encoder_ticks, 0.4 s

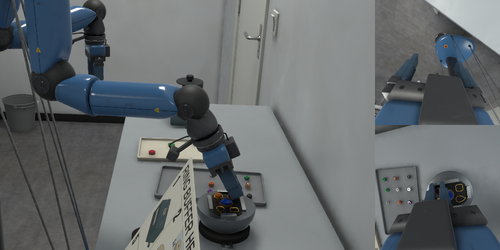R joints 39 -6 102 10 -69 -22, 423 -447 944, 45 -15 -88, -32 -95 0, 13. L joints 22 -25 129 0 -104 -22, 261 291 981, 0 0 -100, 0 -100 0, 94. Torso joints 845. Base. Camera -38 -1316 1486, 34 86 -37, 94 -35 5
2495,1976,3207,2165,1261,1796,13,2294,1761,3514,2048,869,1802,94,845,0,0,2048

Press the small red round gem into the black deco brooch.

2493,1977,3218,2161,1238,1803,23,2296,1761,3517,2049,866,1801,94,845,0,0,2048
